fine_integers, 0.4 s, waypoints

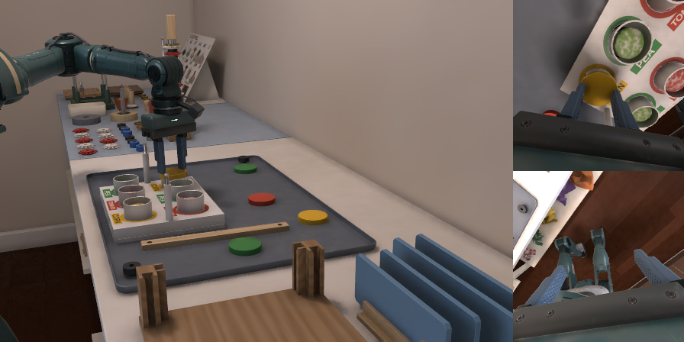R 267 -177 296, 0 0 -100, 0 -100 0, 110. L 325 454 80, 1 0 -100, -57 -82 -1, 42. Base. Camera 860 -734 448, -26 92 -29, 96 27 -2
26717,-17664,29600,-31369,9,47,11000,32475,45448,7966,-29936,9429,-111,4190,0,0,0

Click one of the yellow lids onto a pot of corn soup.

26882,-17458,29601,-31412,12,7,11000,32493,45458,7415,-30001,9473,-190,4189,63,29,-6
